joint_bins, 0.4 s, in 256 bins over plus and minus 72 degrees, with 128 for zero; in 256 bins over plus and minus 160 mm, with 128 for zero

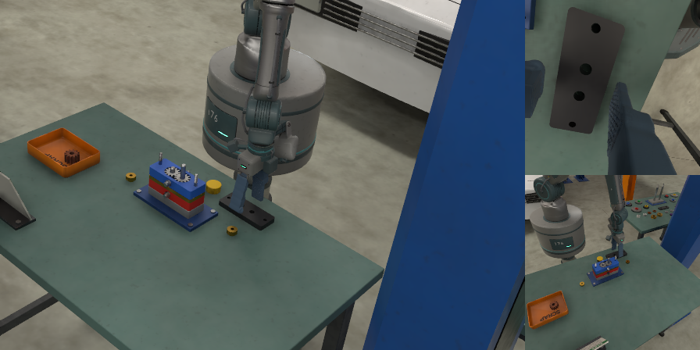R joints -51 40 124 8 20 -59, 287 331 38, -8 -2 -100, -97 -21 8, 68. Torso joints 244. Base. Camera 1369 1477 1170, -57 -60 -56, -77 62 12

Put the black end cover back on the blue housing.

129 130 127 131 127 125 192 128 128 128 128
